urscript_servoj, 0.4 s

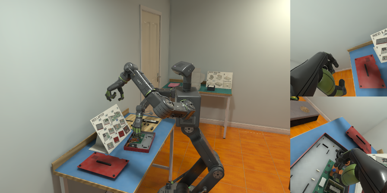R joints 75 43 -99 110 -95 41 161, 395 -54 72, 0 0 -100, 13 99 0, 14, tips 15 32 124, 24 62 126, 7 62 125, -10 40 66, -22 39 60. L joints 125 59 -81 88 86 -99 32, 482 358 504, -1 1 -100, -100 -9 1, 24, tips 17 -20 111, 17 -75 115, 6 -43 81, -10 -40 66, -22 -39 60. Torso joints 449. Base. Camera 176 1491 877, 10 -95 -29, -99 -11 0
servoj([1.3157, 0.7446, -1.7216, 1.9136, -1.6638, 0.7102, 2.8072]) # right
rq_move(218) # right
set_thumb([0.015, 0.032, 0.124]) # right
set_index([0.024, 0.062, 0.126]) # right
set_middle([0.007, 0.062, 0.125]) # right
set_ring([-0.010, 0.040, 0.066]) # right
set_little([-0.022, 0.039, 0.060]) # right
servoj([2.1810, 1.0338, -1.4133, 1.5320, 1.5003, -1.7314, 0.5523]) # left
rq_move(192) # left
set_thumb([0.017, -0.020, 0.111]) # left
set_index([0.017, -0.075, 0.115]) # left
set_middle([0.006, -0.043, 0.081]) # left
set_ring([-0.010, -0.040, 0.066]) # left
set_little([-0.022, -0.039, 0.060]) # left
set_torso([0.449])
set_base([0.000, 0.000, 0.0000])

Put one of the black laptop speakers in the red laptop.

rq_move(216) # right
set_thumb([0.015, 0.033, 0.124]) # right
set_index([0.024, 0.061, 0.126]) # right
set_middle([0.007, 0.062, 0.126]) # right
set_ring([-0.010, 0.040, 0.065]) # right
set_little([-0.022, 0.039, 0.059]) # right
rq_move(0) # left
set_thumb([0.015, 0.011, 0.124]) # left
set_index([0.023, -0.105, 0.124]) # left
set_middle([0.006, -0.105, 0.126]) # left
set_little([-0.021, -0.039, 0.060]) # left
